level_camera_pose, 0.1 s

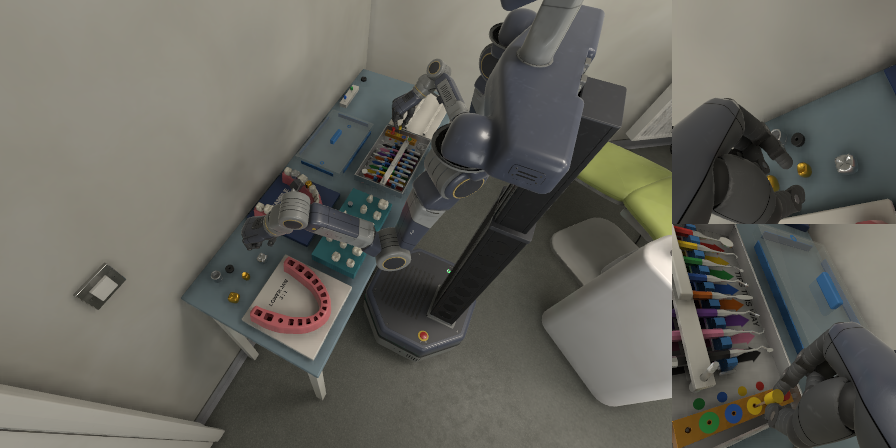R 252 960 1070, -4 100 -2, -95 -4 -30, 0, tips 15 36 124, 16 58 125, 7 44 65, -10 43 58, -22 41 53. L -198 851 485, 0 100 0, 97 0 -23, 8, tips 15 -31 124, 15 -63 125, 6 -44 75, -10 -40 66, -21 -39 60. Base. Camera 1025, 0 84 54, 100 0 0
R563740517496600498405496470000t500500500i500500500m500500500r500500500l500500500 L450713371500600500597500477008t500500500i500500500m500500500r500500500l500500500 B500500500

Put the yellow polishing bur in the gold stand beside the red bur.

Rt501506498i501495498m500500501 Lt500501501i499499500
